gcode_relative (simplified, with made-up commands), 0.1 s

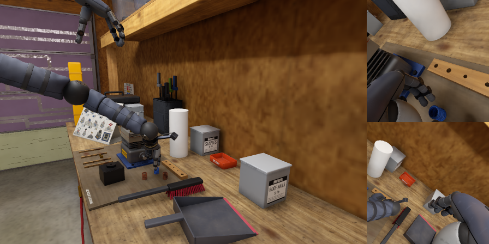R 435 73 573, 0 0 -100, 100 0 0, 96, tips 15 -12 123, 21 106 124, 4 106 125, -13 107 122, -28 104 102. L 670 202 56, 0 0 -100, -50 -86 0, 29, tips 15 -25 124, 24 -69 125, 7 -69 125, -10 -40 66, -21 -39 60. Base. Camera 290 -642 482, 52 82 -23, 85 -53 1

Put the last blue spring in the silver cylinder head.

T2 G91 G1 X0.2 Y0.0 Z-3.6 A0.0 B0.0 C0.0 S29.9
